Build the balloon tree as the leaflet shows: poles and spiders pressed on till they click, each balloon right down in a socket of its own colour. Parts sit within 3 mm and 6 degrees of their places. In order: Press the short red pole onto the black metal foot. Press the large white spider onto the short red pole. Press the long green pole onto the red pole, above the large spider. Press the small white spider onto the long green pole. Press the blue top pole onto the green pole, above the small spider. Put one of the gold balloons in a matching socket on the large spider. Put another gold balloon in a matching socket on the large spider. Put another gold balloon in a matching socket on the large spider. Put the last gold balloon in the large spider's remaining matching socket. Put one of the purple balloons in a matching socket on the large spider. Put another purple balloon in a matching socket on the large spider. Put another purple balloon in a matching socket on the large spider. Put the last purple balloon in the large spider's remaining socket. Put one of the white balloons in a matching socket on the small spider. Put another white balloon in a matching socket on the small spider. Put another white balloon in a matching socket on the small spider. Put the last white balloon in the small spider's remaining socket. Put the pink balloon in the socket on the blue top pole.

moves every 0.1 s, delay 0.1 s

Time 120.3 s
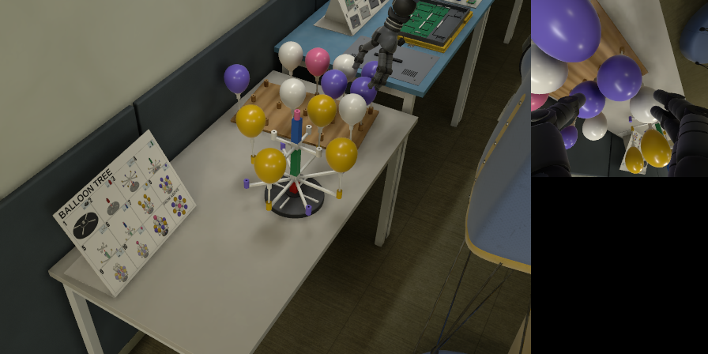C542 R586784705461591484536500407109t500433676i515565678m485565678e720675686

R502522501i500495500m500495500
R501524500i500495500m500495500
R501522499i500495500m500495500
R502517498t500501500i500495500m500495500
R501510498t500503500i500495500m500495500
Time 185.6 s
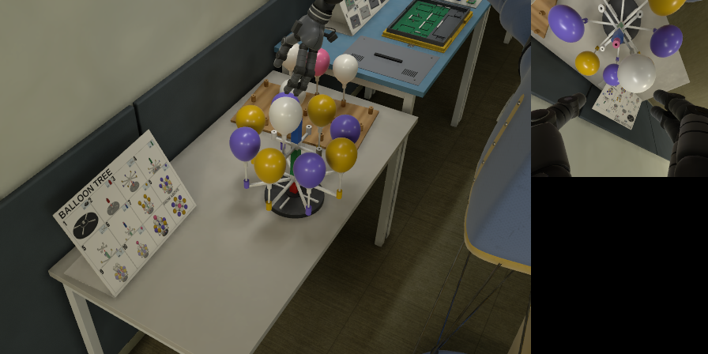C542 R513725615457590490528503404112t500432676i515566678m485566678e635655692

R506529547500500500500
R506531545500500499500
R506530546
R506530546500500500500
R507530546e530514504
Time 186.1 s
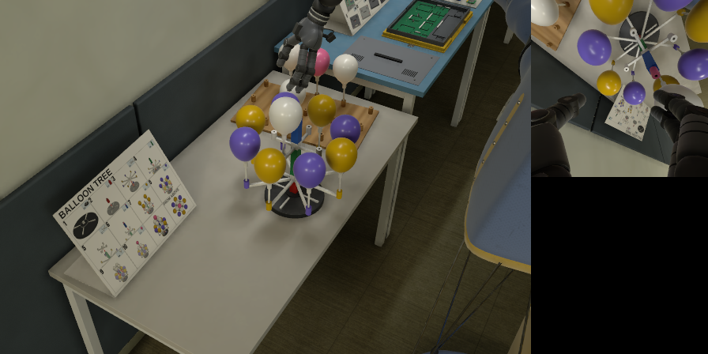C542 R516744643458590489529501404112t500432676i515566678m485566678e651665696

R507530547e526510502
R506530547500501500500
R506530546
R506529546
R506531546
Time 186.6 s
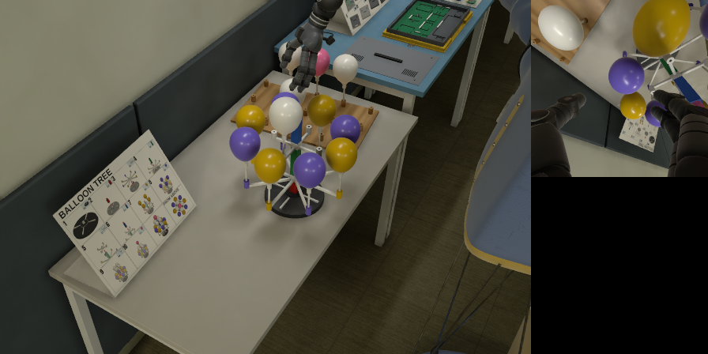C542 R519759666459590488528500404112t500432676i515566678m485566678e661671696

R506530547e507508501
R506530547500500500500
R506529546
R506528542
R505523536501501500500
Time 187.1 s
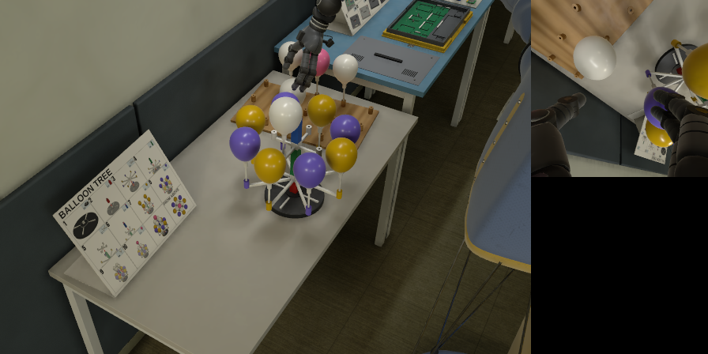C542 R522776692459590487529499404112t500432676i515566678m485566678e664675696

R504516527
R503510516
R501503506
hold
hold
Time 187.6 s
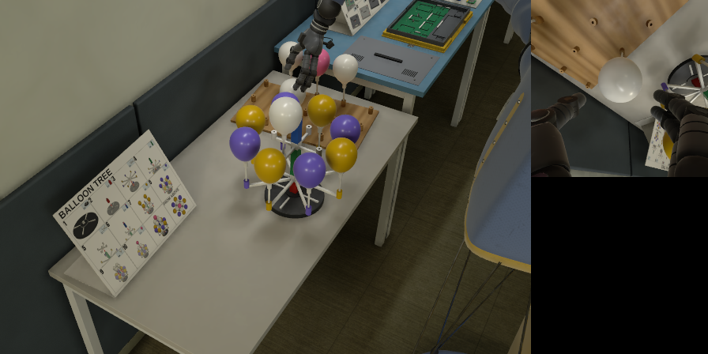C542 R523783703459591488528500404112t500432676i515566678m485566678e663677696

hold
R500507498t500507500i500494500m500495500
R500517498
R500525498i500494500m500495500
R500526498i500494500m500495500
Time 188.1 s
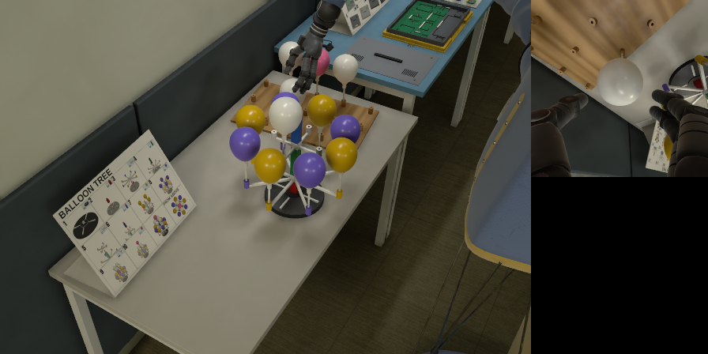C542 R523790702460591488528500404100t500438676i515561678m485562678e662679696

R500522498i500494500m500495500
R501517498t500501500i500494500m500495500
R501509498t500503500i500494500m500495500
R501504498t500504500i500494500m500495500
Rt500504500i500495500m500495500
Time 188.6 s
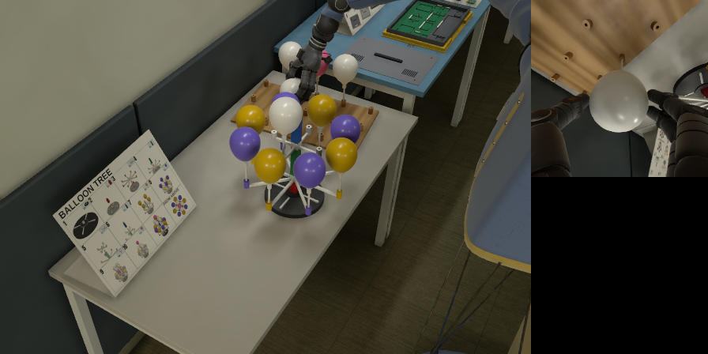C542 R523799702459591488528500404090t500441676i515553678m485555678e660682696

Rt500499500i500500501m500495500
Rm500495500
Rt500503501i500498500m500499500
Rt500509501i500494500m500497500
Rt500513500i500490499m500492499
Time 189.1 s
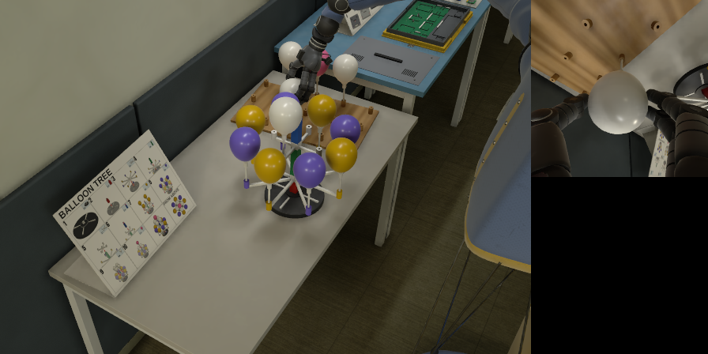C542 R523799702459591488528500404087t500442677i515552678m485552678e660682696

R500495499t500513499i500489499m500490499
R501491499t500513499i500488499m500489499
R501484499
R501476498
R501463498
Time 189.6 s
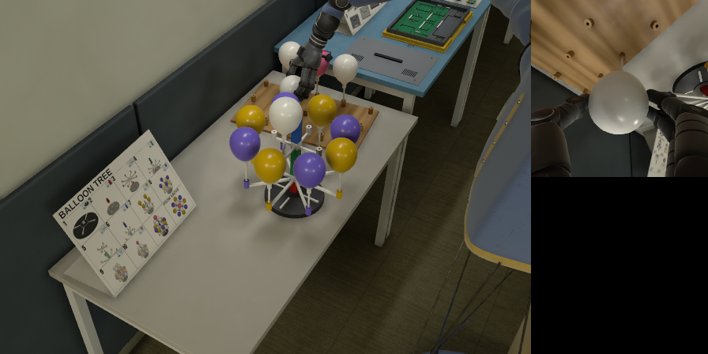C542 R523791702459590488528500404086t500443676i515552678m485551678e662681696

R501451498
R501444499e505483501
R500442498e502481501
R500441499
R500440498500499499500
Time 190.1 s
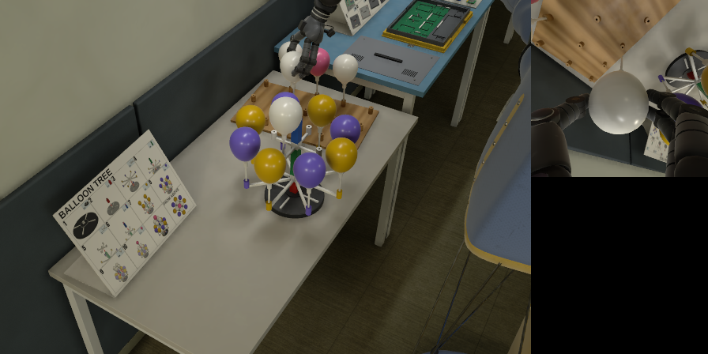C542 R523765702459590488528500404086t500443676i515552678m485551678e666672697

R501441497500496499500
R502442494500492500500
R503445485500490500500e497484500
R505451473500490500500e497484499
R507462460500490500500
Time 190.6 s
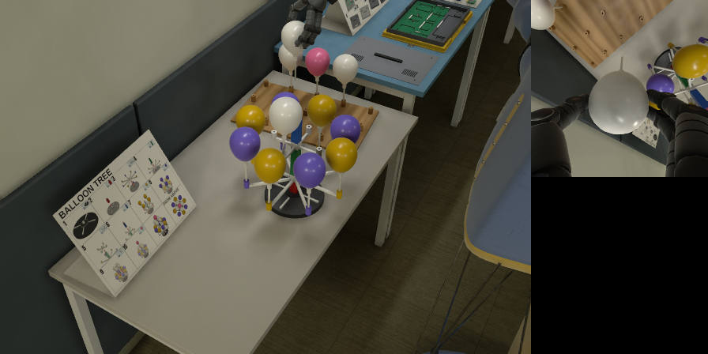C542 R524737696460590484540501408086t500443676i515552678m485551678e667663696

R509475450500489500500
R510485445500489499500
R509491443499489499500
R509494442499489500500
R510494442499489500500e500497500
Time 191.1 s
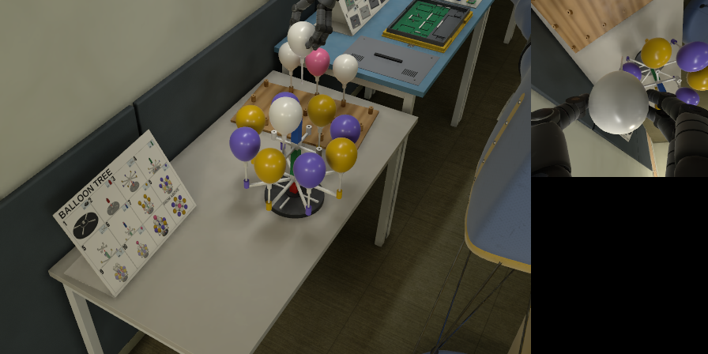C542 R529729666464590477558502418086t500443676i515552678m485551678e668662696

R511494441499489500500
R510494441499489500500
R510494442499489500500
R510494442499489500500
R510494442499489500500
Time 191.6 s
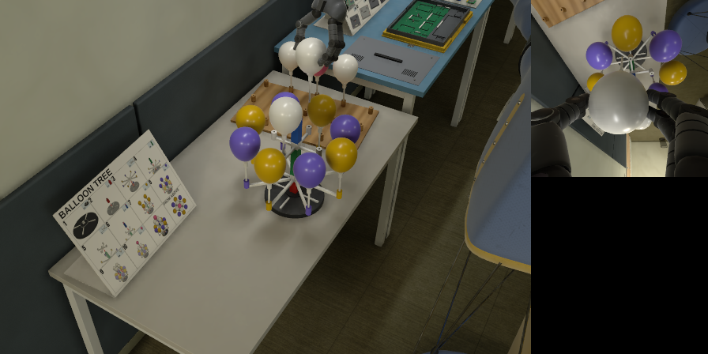C542 R534726636468590470572503431086t500443676i515552678m485551678e664661696

R510496442499489500500e488495500
R510500442499490501500
R510507444499490501500
R509521454499492500500
R506531467499494500500
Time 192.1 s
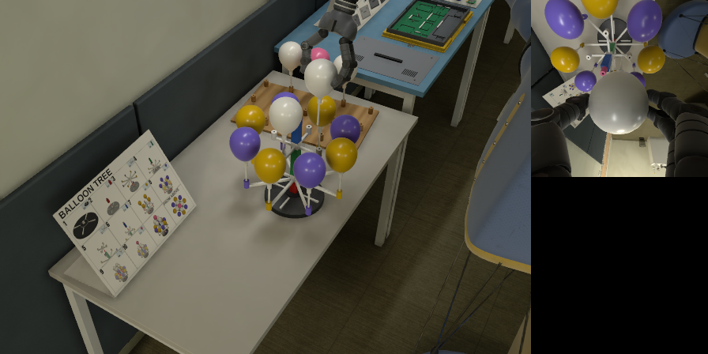C542 R539729611472590466582503442086t500443676i515552678m485551678e655660696

R503530482
R501522493
R501511498500500500500
hold
hold
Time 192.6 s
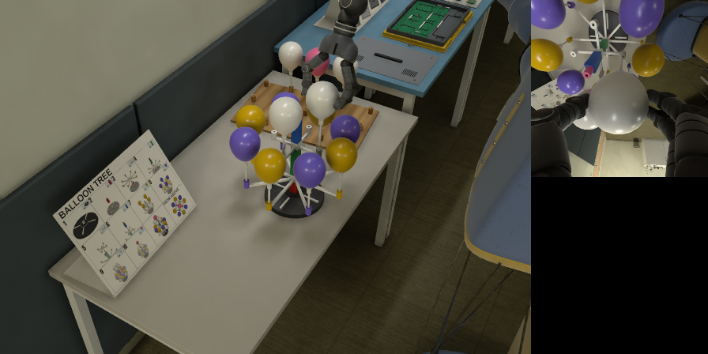C542 R539740607473589464583503444086t500443676i515552678m485551678e653665696

hold
R501500497
R500501496
R500501496
hold
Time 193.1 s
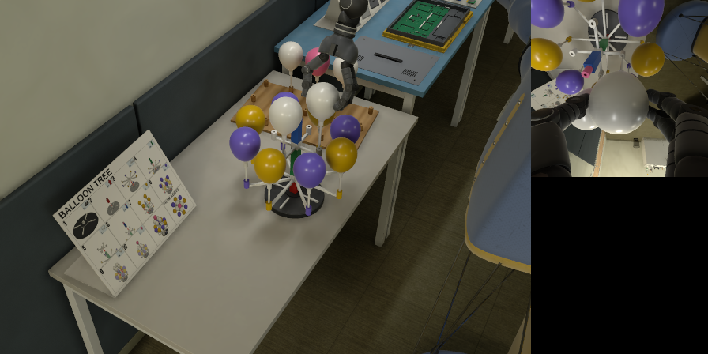C542 R539741606473589464583503444086t500443676i515552678m485551678e653665696

R501499498
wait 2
R502500499
R502501499
R502503498
R500503497
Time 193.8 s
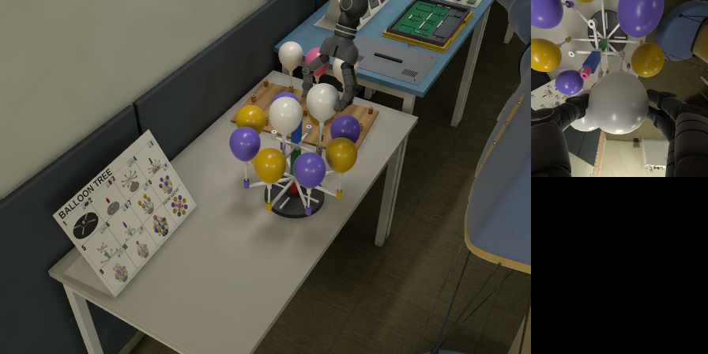C542 R540741606473589464583503444086t500443676i515552678m485551678e653666696

R500504497
R500505498
hold
hold
hold
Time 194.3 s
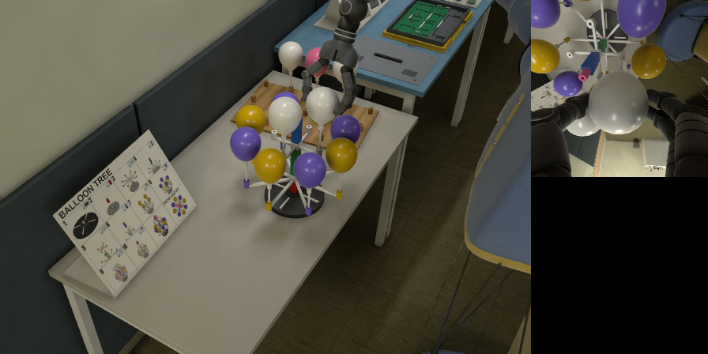C542 R539744606473589464583503444086t500443676i515552678m485551678e653667696

hold
hold
R501504499
R501508499e504502500
R501509499e504501500
R501507498
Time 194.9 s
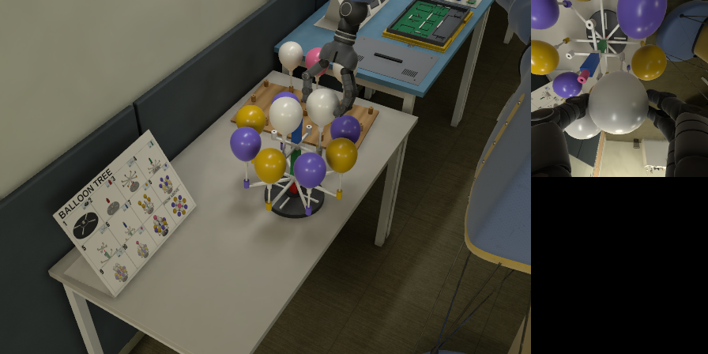C542 R540746606473589464583503444086t500443676i515552678m485551678e653667696

R501505498
R500503498
hold
hold
hold
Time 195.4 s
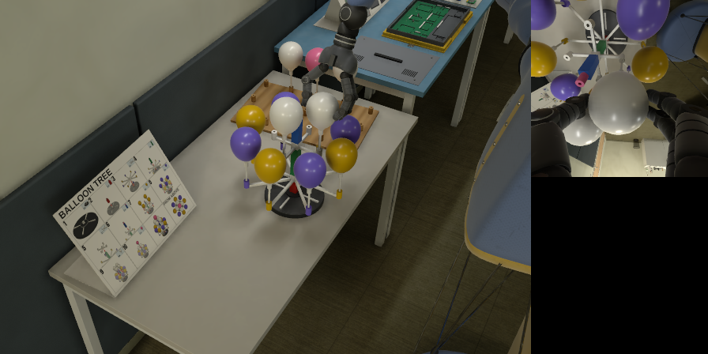C542 R539748606473589464583503444086t500443676i515551678m485551678e653667696

Rt500506500i500494500m500495500
R501500499t500500501i500500501m500500501
Rt500499500i500502500m500502500
R501497498t500498500i500503500m500503500
R501484498t500497500i500504500m500504500
R501471500t500493500i500509500m500509500
